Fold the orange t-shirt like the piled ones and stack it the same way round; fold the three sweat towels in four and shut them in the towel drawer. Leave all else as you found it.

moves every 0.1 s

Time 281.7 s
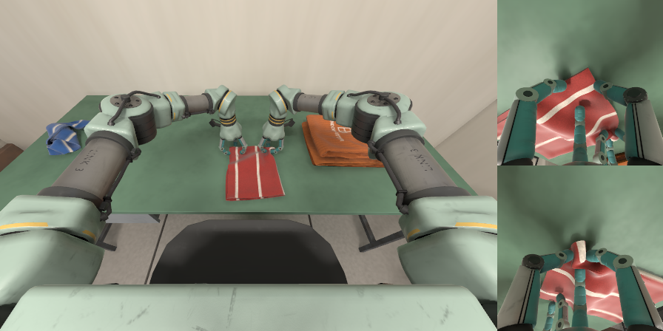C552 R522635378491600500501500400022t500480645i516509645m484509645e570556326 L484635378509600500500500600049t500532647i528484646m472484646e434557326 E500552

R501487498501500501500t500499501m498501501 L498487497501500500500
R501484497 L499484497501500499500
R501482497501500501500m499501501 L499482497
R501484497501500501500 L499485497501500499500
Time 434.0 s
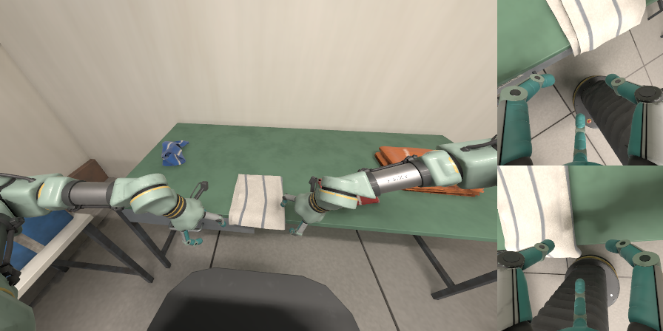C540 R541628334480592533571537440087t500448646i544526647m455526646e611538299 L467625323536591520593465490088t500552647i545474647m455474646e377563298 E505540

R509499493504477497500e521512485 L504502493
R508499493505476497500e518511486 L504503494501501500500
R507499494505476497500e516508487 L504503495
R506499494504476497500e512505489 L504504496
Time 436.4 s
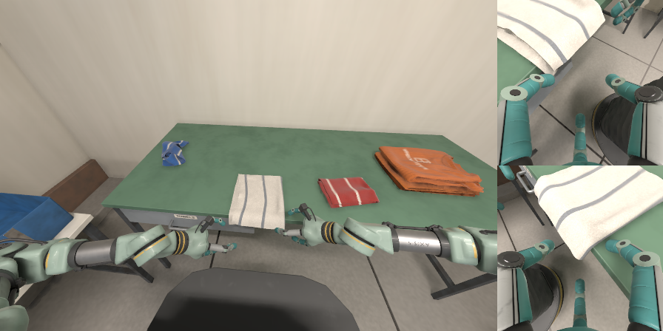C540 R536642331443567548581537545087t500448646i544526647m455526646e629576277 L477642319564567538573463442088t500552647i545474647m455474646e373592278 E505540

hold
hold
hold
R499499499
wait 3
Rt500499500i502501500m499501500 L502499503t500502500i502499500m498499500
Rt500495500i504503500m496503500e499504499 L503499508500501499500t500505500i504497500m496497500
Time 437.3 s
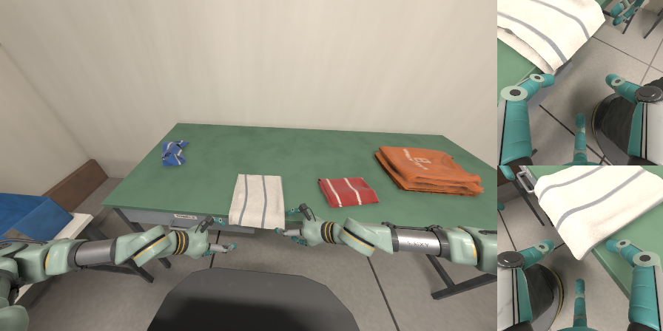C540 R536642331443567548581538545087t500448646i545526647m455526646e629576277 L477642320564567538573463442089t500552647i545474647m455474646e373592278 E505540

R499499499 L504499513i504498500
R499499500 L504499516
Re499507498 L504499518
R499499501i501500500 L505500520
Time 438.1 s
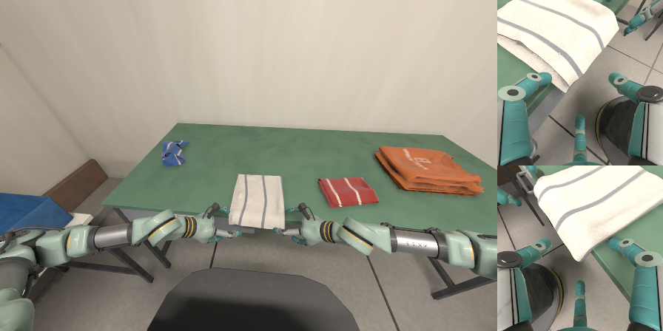C540 R536642332443567548581538545096t500443646i549528647m452528646e629580275 L480642332565567537572463441097t500556647i549472647m451472646e377592286 E505540

R499499501e498507499 L507500519
R498499502e498506500 L507499517
R497500503 L509499515
R494500505 L510499513500500500500
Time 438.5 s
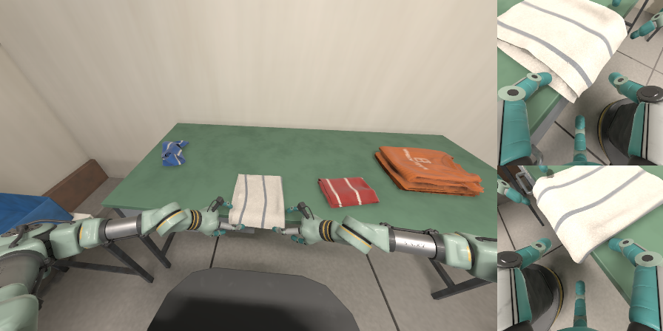C540 R535642333443567548581538545096t500443646i549528647m452528646e629582275 L483643338565567537572463442097t500556647i549472647m451472646e380592290 E505540

R490500508 L514500511
R487500510 L516500511
R483500513 L519500510
R482500514 L520500510
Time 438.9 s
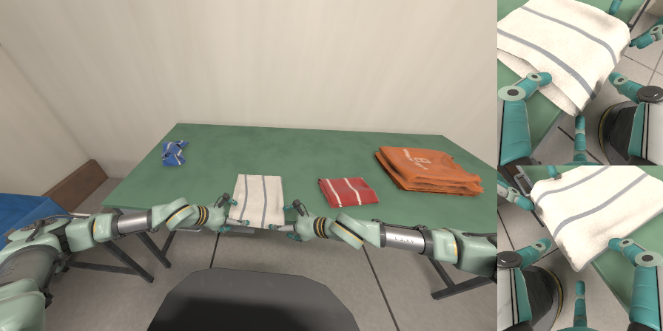C540 R531643336443567548581538545096t500443646i549528647m452528646e626583279 L488643342565567537572463442097t500556647i549472647m451472646e385594294 E505540

R481500514 L520500508
R482500514 L518500507
R484499511 L516500505
R487499509 L513499504
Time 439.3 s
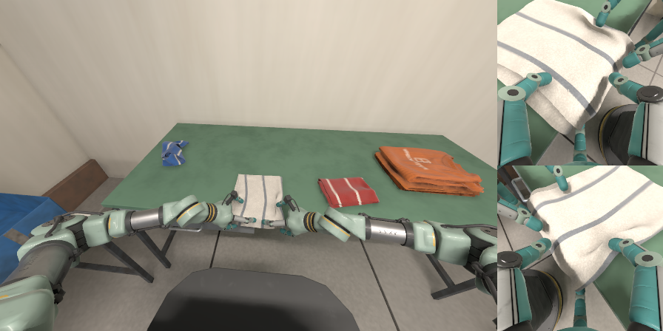C540 R525643341443567548581538545096t500443646i549528647m452528646e620585284 L494644344565567537572462441097t500556647i549472647m451472646e390597298 E505540

R492499505 L508499503
hold
hold
hold
R500498499t500504500i497498500m504498500 L500498498t500496500i497502500m504502500
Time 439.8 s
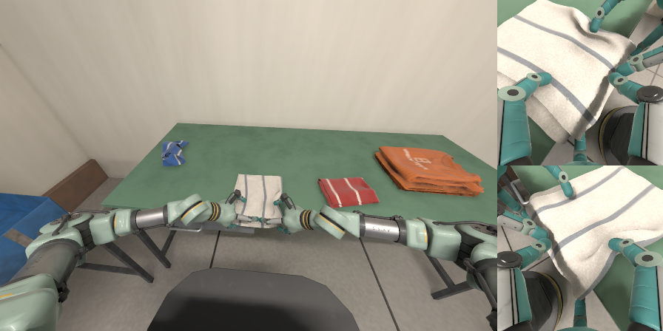C540 R524643342443567548581538545096t500444646i549528647m452528646e619586286 L496644346565567537572463441097t500556647i549472647m451472646e392597299 E505540

R501498498t500505500i494497500m506496500 L499498498i496502500m504503500
Rt500516499i480488498m521488498 L498498498t500496500i495503500m505503500
R502498497t500503500i496498500m504497500 L497497498t500487498i483509498m517510498
R502497497t500502500i497498500m503498500 L498497497t500498500i496502500m504503500
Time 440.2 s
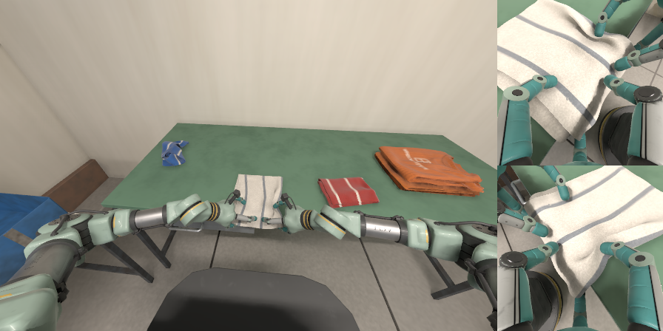C540 R524643342443567548581538545073t500453646i538522646m463521646e619586285 L495643345565567537572463442072t500546646i538478646m463478646e392597299 E505540

R502497497i503502501m495503501 L498497497t500498500i497501500m503502500
R502497497i502502500 L498497498i504498501m496498501
Rt500504500i497498500m502499500 L498498498t500496500i497502500m503501500
R502498497t500505500i496498500m504498500 L498497498t500495500
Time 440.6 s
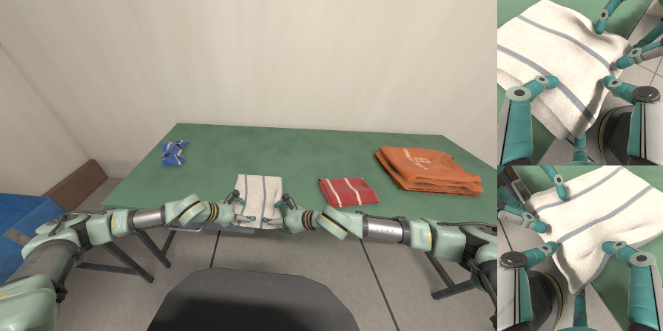C540 R525643342443567548581538545073t500455646i539522647m462522647e620585285 L495643345565567537572463441072t500545647i538478647m462478646e391597298 E505540

R502497497t500505500 L498497498t500495500
R502497497t500504500i494497499m505497499 L497497498t500492499i490506498m509506498
R502497497t500512498i484491496m515491496 L497497497t500497500i497502500m502502500
R502497497t500505500i495497500m504497500 L497497497t500495500i497502500m503502501
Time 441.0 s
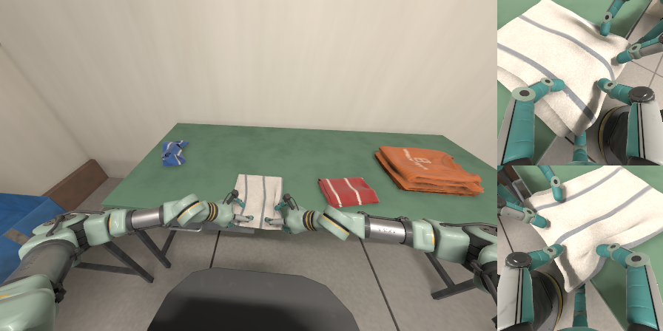C540 R525642341443567548581538545051t500465645i529516645m472516645e621585284 L494642344565567537572463441059t500539646i531482646m468482646e390596298 E505540

R502497497t500502500i497499500m502499500 L497497497t500493499i493504499m507504499
R502497497t500499501i503502502m496502502 Lt500483495i480512493m520511493
Rt500503501i498499501m502499501 L498497498t500497499i496502499m504502499
R502497497i497498501 L498497498t500489497i487507495m513507495
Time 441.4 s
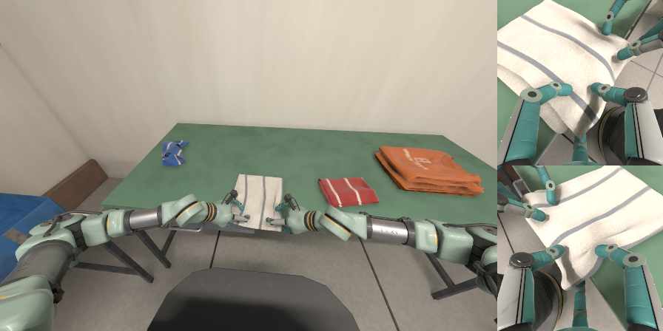C540 R526642340443567548581538545051t500466647i529517647m471517647e621584284 L493642344565567537572463442035t500528644i520488643m479488643e389596297 E505540

R502497497t500505500i496498500m504498500 L497497498t500503502i502498503m498498503
R502497497t500504499i494497498m505497499 L497497497t500495500i494504499m506504499
R502497497t500511496i486492494m514492495 Lt500489496i486508494m514508494
R502497497t500505500i496497500m504498500 L498497497t500476489i473516482m527516482
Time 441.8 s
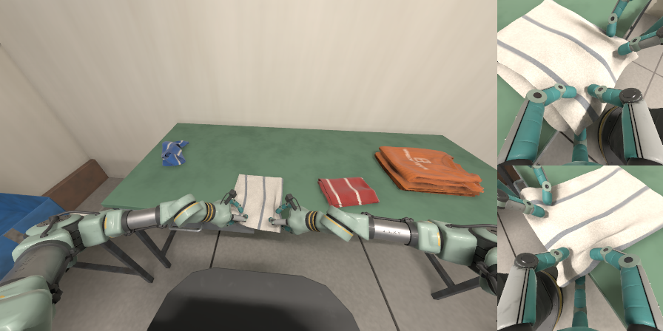C540 R527641340443567548581538545030t500475644i519511644m481511644e622584283 L492641343565567537572463441012t500518642i510495640m488494641e389595297 E505540

R502497497 L498497498t500476488i473515480m527516480
R502497497t500497502i502501502m498501502 L497497498t500486494i483508490m519509489
Rt500511496i486492494m515492494 L497497498t500492498i489504496m513505495
R502497497t500503500i498499500m502499500 L497497497i489505495
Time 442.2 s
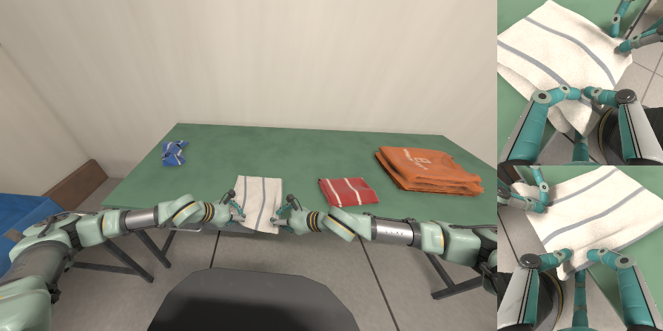C540 R527641339443567548581538545019t500480644i514508644m486508644e623583282 L491641343565567537572463442008t500515643i508497641m489496641e388595296 E505540

Rt500502501i499499502m501499502 L497497497t500489495i486506492m516507492
R502497497t500500502 Lt500489495i486506492m516507492
R502497497t500507497i491495496m509495496 L498497497t500487494i485507491m517508491
R502497497t500521490i474486483m526485483 L498497497t500485492i482509488m520509488
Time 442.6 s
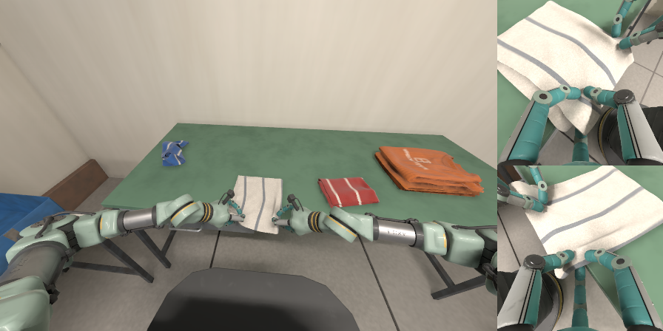C540 R528640338443567548581538545012t500483644i511506644m489507644e623583282 L491640342565567537572463442008t500514644i508497642m489496642e387594296 E505540

R502497497t500529482i465480470m535480470 L497497497t500484491i481509487m521510486
R502497497t500526483 L497497498t500483490i480510486m522511485
R502497497i472486476 L497497498t500482490i479510485m523511485
R503497497 L497497498t500480488i477511483m525512482
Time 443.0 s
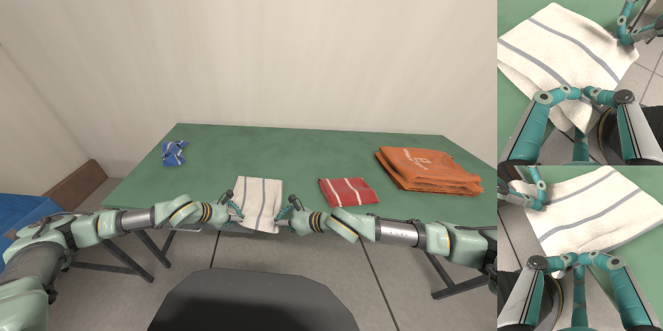C540 R529639338443567548581538545003t500487643i507501641m491503641e624583281 L490640342565566537572462441007t500515644i508497642m489496642e386594295 E505540

R503497497t500524484m530485475 L496497498t500477486i474513479m528514478
R503497497 L496497498t500475483i471515475m531515474
R503498497 Lt500474483m531516474
Ri472488476 L497498498
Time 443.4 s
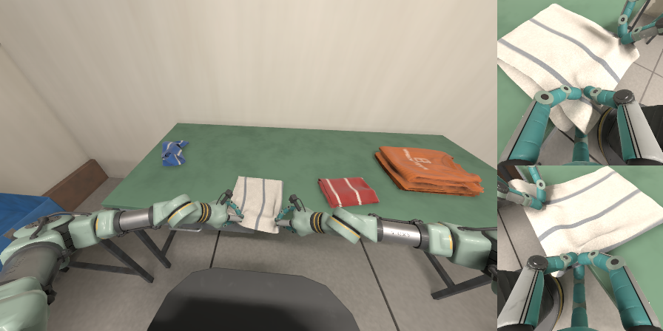C540 R529639337443567548581538545003t500487643i507500641m491503642e625582281 L489639341565566537572462441006t500515644i507498642m490497642e386594295 E505540

hold
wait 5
R502496499 L498496498
R502492498 L498492498
R502488498 L498488497
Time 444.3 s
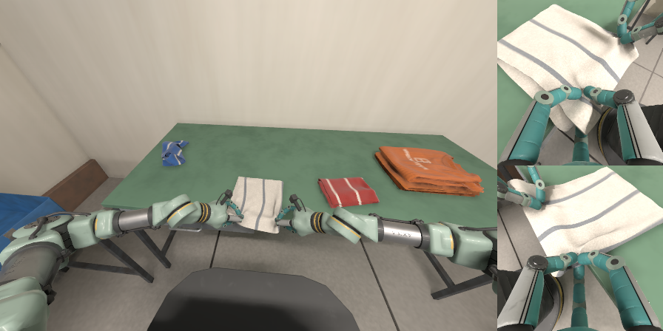C540 R529638337443567548581538545003t500487643i507500641m491503642e625582280 L489638341565566537572462441006t500515644i507498642m490497642e385593295 E505540

R502485498e502488503 L498485497
R501483499500501498500e501485506 L499482498499499501500
R501482501499502497500 L499480500499499502500
R501480502498502497500 L499477503498498503500
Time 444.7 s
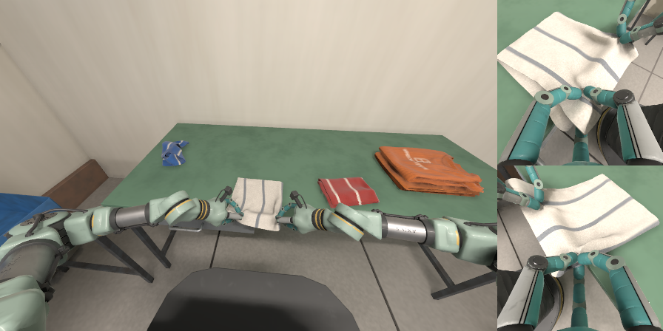C540 R529633337444567548582537544003t500487643i507500641m491503642e625578282 L489633341564567537572463442006t500515644i507498642m490497642e385591296 E505540

R502479504497502497500 L499475505498498504500
R502477505497502497500m530485474 L499473506498498504500e504478516
R502476506497502497500 L500471507498498504500i471515474
R502475507498502496500 L499470507498498503500
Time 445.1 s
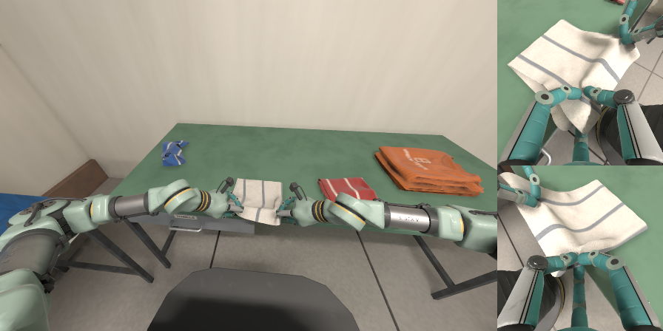C540 R529627339447570547584536541003t500487643i507500641m491503642e625572285 L490626343561570537575464444006t500515644i507498642m490497642e386585301 E505540

R502474507498502496500 L499469507498498503500
R501473507498502496500 L499469507498498504500
R501472507497502497500 L499469507498498504500
R502472506497502497500 L499468507498498504500
